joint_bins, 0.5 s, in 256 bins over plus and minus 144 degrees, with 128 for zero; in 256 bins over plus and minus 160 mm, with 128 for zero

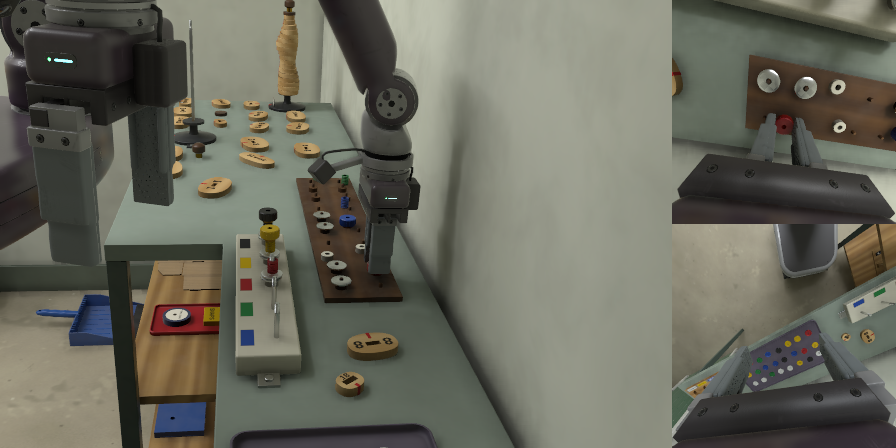R joints 5 -6 21 113 0 52 -5, 353 -215 264, 0 0 -100, 0 100 0, 94. L joints 7 40 26 86 0 29 12, 477 241 36, -1 0 -100, -33 94 0, 25. Torso joints 682. Base. Camera 572 -602 442, -17 91 -39, 98 20 5

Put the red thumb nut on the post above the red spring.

128 128 128 128 128 128 128 255 122 113 131 143 128 125 134 54 128 128 128 128
